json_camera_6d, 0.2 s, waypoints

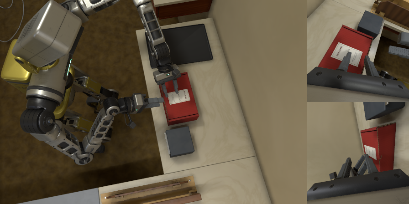R 24 1 1076, 92 -8 38, -32 37 87, 40. L 83 -44 1143, 24 81 54, -93 35 -11, 40. Base. Camera 1204, -1 -32 -95
{"right": {"position": [0.024, 0.001, 1.076], "rotation": [0.212, 0.926, -0.311, -0.325, 0.367, 0.872], "gripper": 0.040}, "left": {"position": [0.083, -0.044, 1.143], "rotation": [0.280, 0.473, -0.835, -0.929, 0.353, -0.111], "gripper": 0.040}, "base": [0.000, 0.000, 0.000]}

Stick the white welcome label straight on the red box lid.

{"right": {"position": [0.024, 0.001, 1.076], "rotation": [0.212, 0.926, -0.312, -0.325, 0.367, 0.872], "gripper": 0.040}, "left": {"position": [0.073, -0.076, 1.116], "rotation": [0.280, 0.475, -0.834, -0.930, 0.351, -0.112], "gripper": 0.050}, "base": [0.000, 0.000, 0.000]}
